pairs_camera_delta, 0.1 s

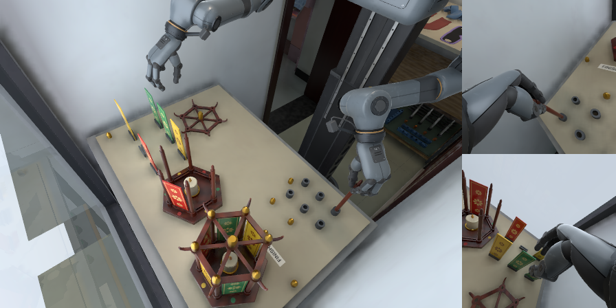R -195 -223 769, -2 61 79, -80 46 -38, 34, tips 17 22 124, 26 72 125, 6 72 124, -13 41 67. L 335 88 668, -3 63 78, -31 -75 59, 2, tips 17 -38 123, 24 -54 125, 6 -57 124, -13 -40 64. Base. Camera 748, 4 -61 -79

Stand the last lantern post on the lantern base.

R: position x=+0 y=+0 z=+0 grip=+1 thumb thumb_x=+0 thumb_y=+0 thumb_z=-1 index index_x=+0 index_y=+0 index_z=+0 middle middle_x=+0 middle_y=+0 middle_z=+0 ring ring_x=+0 ring_y=+0 ring_z=+0 | L: position x=+0 y=-1 z=-1 rotation rx=+0.1 ry=-0.1 rz=+0.0 grip=-2 thumb thumb_x=+1 thumb_y=-10 thumb_z=-3 index index_x=+0 index_y=+4 index_z=-2 middle middle_x=+0 middle_y=+5 middle_z=-2 ring ring_x=+0 ring_y=+0 ring_z=-3 | base forward=+0 left=+0 turn_left=+0.0
